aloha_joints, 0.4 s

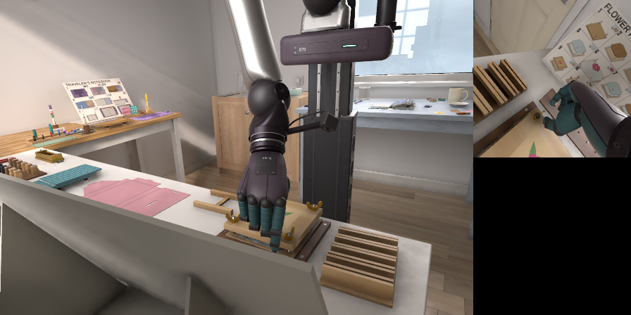R joints 21 77 26 94 8 -20 -47, 585 48 55, 0 0 -100, 96 29 0, 15, tips 15 26 124, 15 70 125, 6 43 74, -10 40 66, -21 39 60. Torso joints 860. Base. Camera 974 199 331, -83 -46 -31, -46 88 -6
[0.372, 1.343, 0.450, 1.633, 0.146, -0.349, -0.828, 0.16, 0.015, 0.026, 0.124, 0.015, 0.070, 0.125, 0.006, 0.043, 0.074, -0.010, 0.040, 0.066, -0.021, 0.039, 0.060, 0.860, 0.000, 0.000, 0.000]

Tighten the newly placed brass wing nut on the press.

[0.583, 1.440, 0.641, 1.571, -0.305, 0.005, -1.049, 0.17, 0.015, 0.025, 0.124, 0.015, 0.069, 0.125, 0.006, 0.043, 0.074, -0.010, 0.040, 0.066, -0.021, 0.039, 0.059, 0.860, 0.000, 0.000, 0.000]
